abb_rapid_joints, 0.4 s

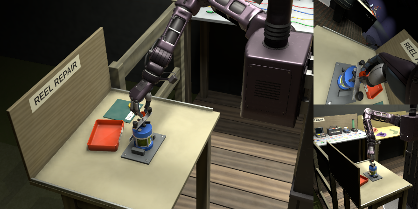R joints 110 26 -137 109 61 -16 47, 473 -11 152, 0 0 -100, 53 85 0, 10, tips 12 27 105, 20 51 105, 5 50 105, -9 36 47, -18 35 43. Torso joints 753. Base. Camera -99 1067 1075, 35 -73 -59, -92 -39 -6
MoveAbsJ [109.6,26.0,-137.4,109.2,61.1,-15.6,46.8], vmax, fine, tool0;
g_MoveTo 10.2;
Set_thumb [12.1,27.4,104.7];
Set_index [20.2,50.6,105.3];
Set_middle [5.4,49.7,104.8];
Set_ring [-8.8,35.6,47.2];
Set_little [-18.3,35.2,42.6];
Set_torso [753.5];
Set_base [0.0,0.0,0.0];

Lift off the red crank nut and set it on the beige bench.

MoveAbsJ [100.8,24.5,-120.6,113.4,51.0,-39.1,65.5], vmax, fine, tool0;
g_MoveTo 0.0;
Set_thumb [13.7,38.0,101.5];
Set_index [18.9,43.5,103.0];
Set_middle [5.3,44.8,103.1];
Set_ring [-8.9,35.7,47.1];
Set_little [-17.9,35.2,42.4];
Set_base [0.2,0.0,0.0];
